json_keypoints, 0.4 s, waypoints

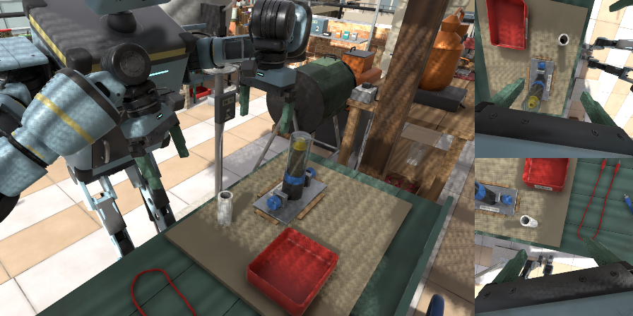R 430 -121 212, 30 14 -94, 43 -90 1, 110. L 491 100 269, 0 -1 -100, -100 3 0, 110. Base. Camera 874 -419 566, -56 63 -53, 73 68 4
{"right": {"points": [393.6, -137.1, 324.8, 401.7, -61.9, 211.2, 457.8, -179.1, 211.9]}, "left": {"points": [491.1, 100.8, 388.7, 425.7, 101.9, 268.9, 555.7, 97.5, 268.5]}, "base": [0.0, 0.0, 0.000]}

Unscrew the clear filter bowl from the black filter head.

{"right": {"points": [393.7, -137.1, 324.8, 401.8, -62.0, 211.2, 457.8, -179.2, 212.0]}, "left": {"points": [491.1, 100.8, 388.7, 425.7, 101.8, 268.9, 555.7, 97.4, 268.5]}, "base": [35.5, 55.6, 0.027]}
